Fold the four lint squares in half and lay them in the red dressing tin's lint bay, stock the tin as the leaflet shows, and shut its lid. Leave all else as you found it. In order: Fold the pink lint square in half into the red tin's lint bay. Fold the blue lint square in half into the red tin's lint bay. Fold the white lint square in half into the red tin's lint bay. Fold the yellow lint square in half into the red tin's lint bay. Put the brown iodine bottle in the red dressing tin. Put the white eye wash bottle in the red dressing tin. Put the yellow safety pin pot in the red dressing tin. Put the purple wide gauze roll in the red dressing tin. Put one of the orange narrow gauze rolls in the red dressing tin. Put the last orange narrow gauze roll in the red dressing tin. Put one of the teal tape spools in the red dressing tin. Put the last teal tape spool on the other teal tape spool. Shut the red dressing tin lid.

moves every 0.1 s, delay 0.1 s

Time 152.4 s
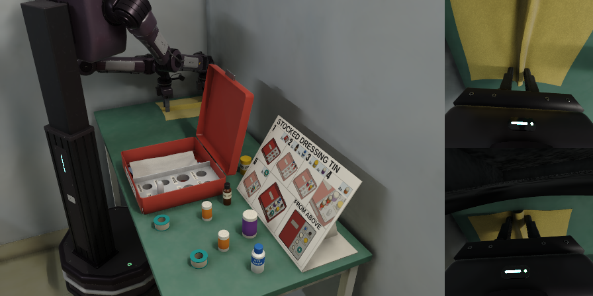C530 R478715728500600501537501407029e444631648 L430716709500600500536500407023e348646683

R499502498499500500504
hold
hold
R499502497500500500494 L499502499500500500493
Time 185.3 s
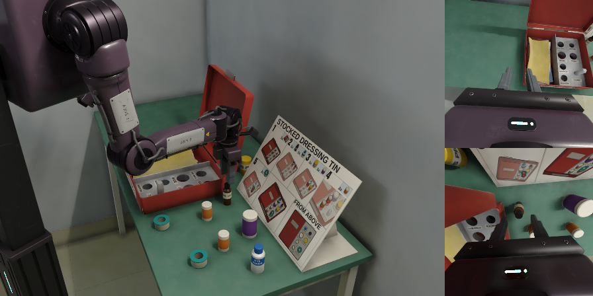C530 R503690526500600500540500408050e446624457 L400659590565571528539500408030e292594530

R501516499
R501520499
R500522499
R499522499
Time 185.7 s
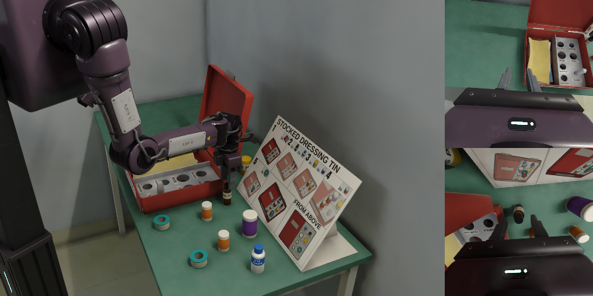C530 R503698526500600500540500408050e448624458 L400659590565571528539500408030e292594530

R500519499
R500515499
R500512499
R500509498
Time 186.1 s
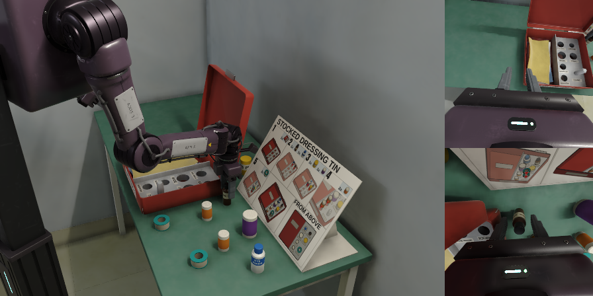C530 R503706526500600500540500408050e450624459 L400659590565571528539500408030e292594530

hold
R500500499
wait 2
R500499499500500500460
R500500499500500500460
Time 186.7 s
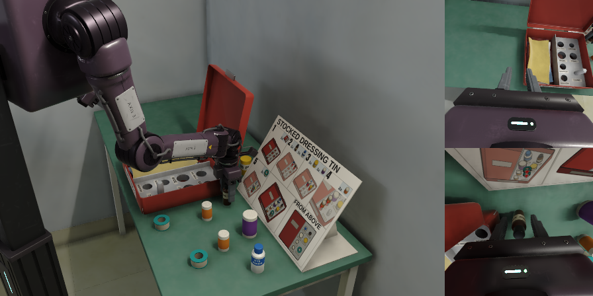C530 R503708526500600500540500408050e450623459 L400659590565571528539500408030e292594530

R500500499500500500460
hold
hold
R500499499501500500462
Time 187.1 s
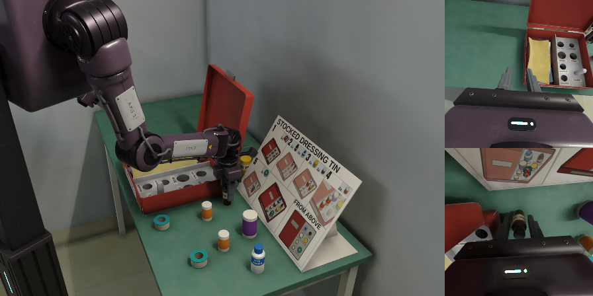C530 R503708526500600499540500408028e450623459 L400659590565571528539500408030e292594530

hold
hold
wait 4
R500493499
R500486499
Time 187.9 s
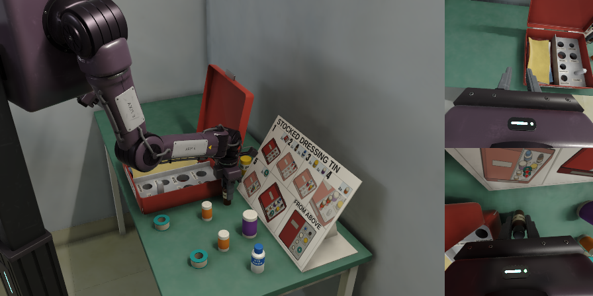C530 R503708526500600500540500408027e449624459 L400659590565571528539500408030e292594530

R500480499
R500475499
R500472499
R499473499
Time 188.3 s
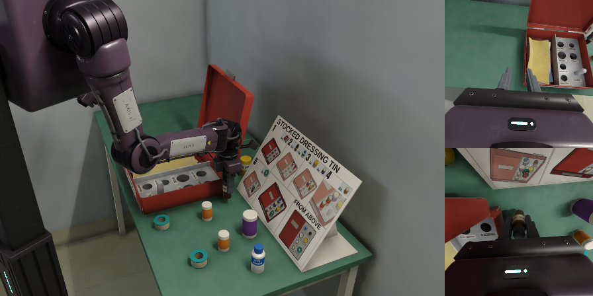C530 R503698526500600500540500408027e447624457 L400659590565571528539500408030e292594530

R499473500
R498474502
R492482508
R486491515
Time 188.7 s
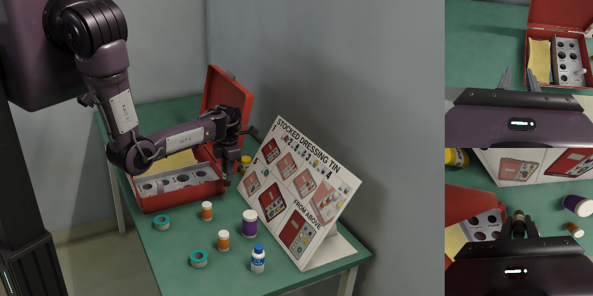C530 R502687527500600500540500408027e445624458 L400659590565571528539500408030e292594530

R483497518
R482499519
R481499519
R481500519
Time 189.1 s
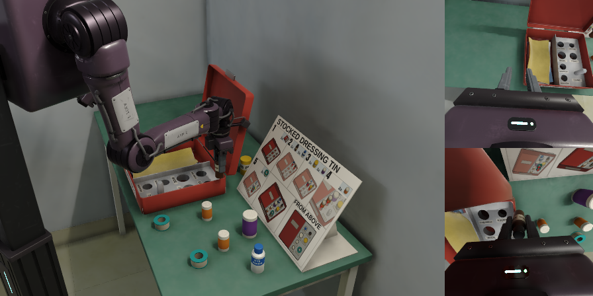C530 R495686536500600500540500408027e445624460 L400659590565571528539500408030e292594530

R482501519
R484504517
R490513511
R495522504
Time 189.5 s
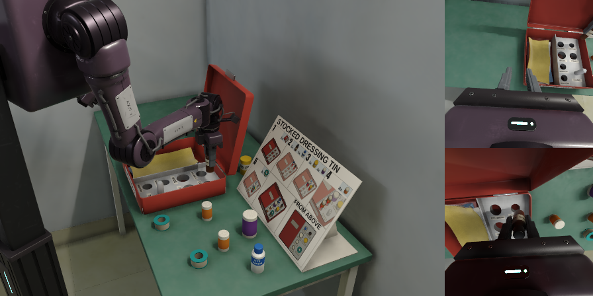C530 R487688544500600500540500408027e446623464 L400659590565571528539500408030e292594530

R499522500
R500519499
R500514498
R500509498
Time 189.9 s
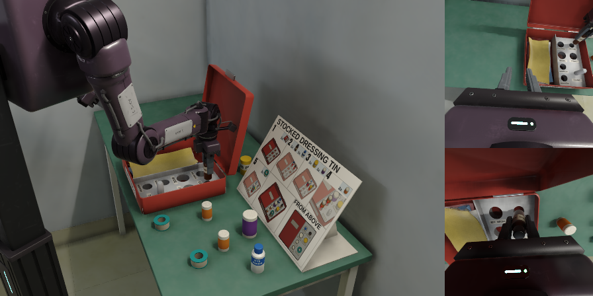C530 R487697545500600500540500408027e447623465 L400659590565571528539500408030e292594530

R500504499
hold
hold
hold
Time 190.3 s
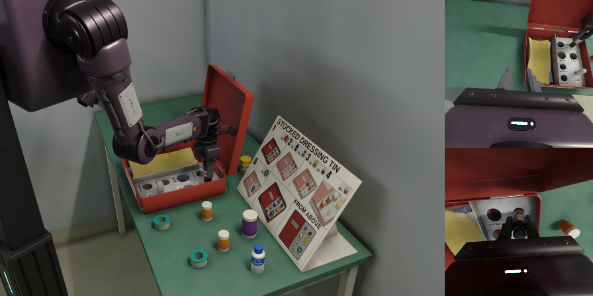C530 R487699545500600500540500408027e447623466 L400659590565571528539500408030e292594530

R500501499
R499503499
R499503500
hold
R500501498
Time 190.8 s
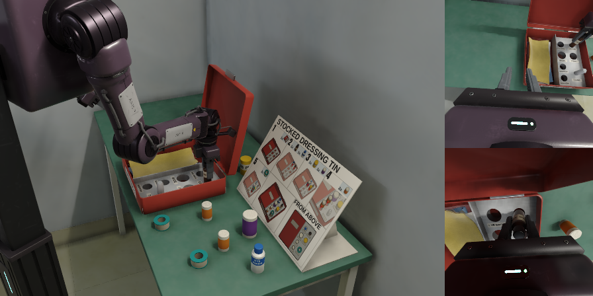C530 R486700545500600500540500408027e447623466 L400659590565571528539500408030e292594530

R500502498
R500502498
R500501499
R500502499
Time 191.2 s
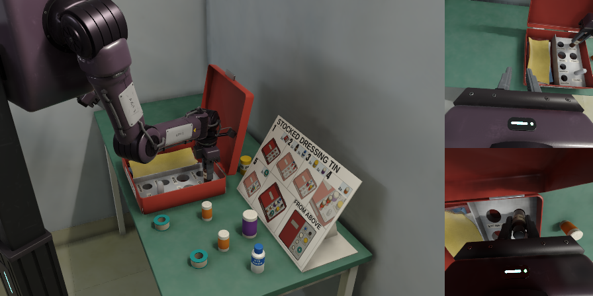C530 R486701545500600500540500408027e447623466 L400659590565571528539500408030e292594530

R500502499
hold
hold
R500503499
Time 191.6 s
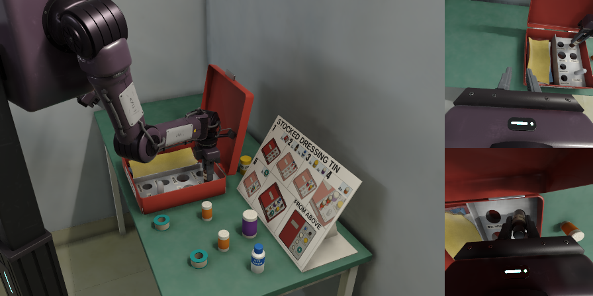C530 R486702545500600500540500408027e447623466 L400659590565571528539500408030e292594530

R500506498
R500507498
R500506499
R500506499
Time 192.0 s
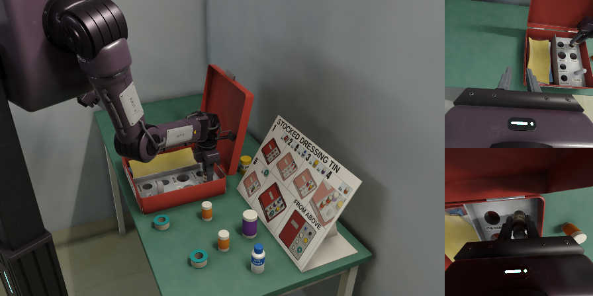C530 R486705545500600500540500408027e448622467 L400659590565571528539500408030e292594530

R500506499
R500505499
R500502499
hold
